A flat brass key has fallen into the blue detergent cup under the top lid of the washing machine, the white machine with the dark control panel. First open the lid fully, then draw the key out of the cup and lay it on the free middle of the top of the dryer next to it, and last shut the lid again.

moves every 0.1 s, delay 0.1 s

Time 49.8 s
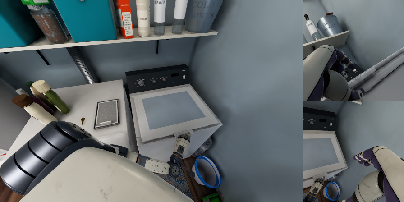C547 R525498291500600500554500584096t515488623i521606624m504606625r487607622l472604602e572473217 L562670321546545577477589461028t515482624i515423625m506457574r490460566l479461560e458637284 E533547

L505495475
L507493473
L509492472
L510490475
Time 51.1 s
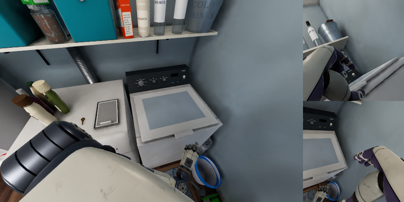C547 R525498291500600500554500584096t515488623i521606624m504606625r487607622l472604602e572473217 L567665303546545577477589461029t515483624i515423625m506457574r490460566l479461560e462639274 E533547

hold
hold
hold
hold
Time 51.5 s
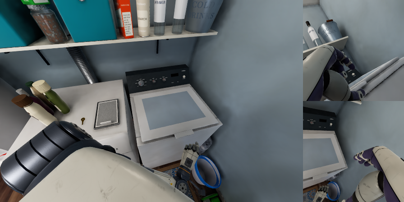C547 R525498291500600500554500584096t515488623i521606624m504606625r487607622l472604602e572473217 L567665303546545577477589461029t515483624i515423625m506457574r490460566l479461560e462639274 E533547

hold
hold
hold
hold
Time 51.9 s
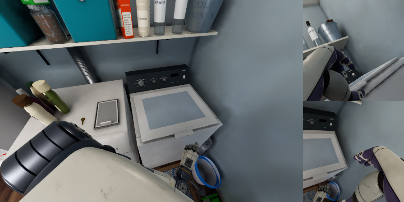C547 R525498291500600500554500584096t515488623i521606624m504606625r487607622l472604602e572473217 L567665303546545577477589461029t515483624i515423625m506457574r490460566l479461560e462639275 E533547

done
